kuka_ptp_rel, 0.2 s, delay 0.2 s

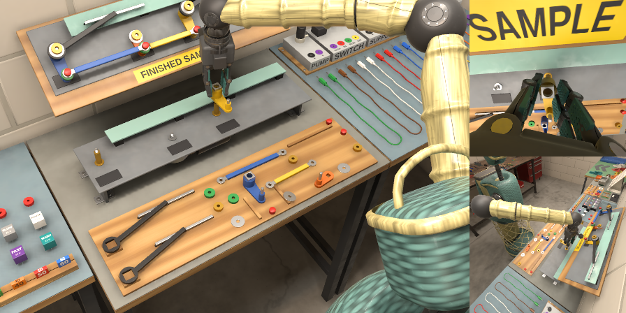R joints 129 31 45 83 -54 -75 60, 854 -232 180, 1 0 -100, -44 -90 0, 30. Torso joints 540. Camera -17 416 1120, 51 -42 -75, -61 -79 3

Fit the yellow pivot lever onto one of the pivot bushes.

GRIP(0.3)
